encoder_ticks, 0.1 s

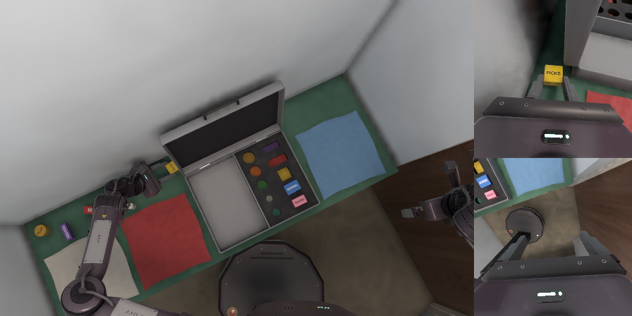R joints -6 132 18 120 -73 40 121, 388 -327 1134, 0 0 -100, 26 -97 0, 110. L joints 82 77 -121 79 -13 39 56, 515 417 851, 44 -60 -67, -80 -59 0, 37. Torso joints 749. Base. Camera 335 175 2110, 18 0 -98, 2 -100 0
1979,3551,2257,3417,1218,2503,3425,110,2982,2930,666,2941,1899,2495,2680,37,749,0,0,2048

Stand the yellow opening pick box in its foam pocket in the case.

1979,3551,2257,3417,1218,2503,3425,110,3019,2970,668,2970,1845,2499,2650,35,749,0,0,2048
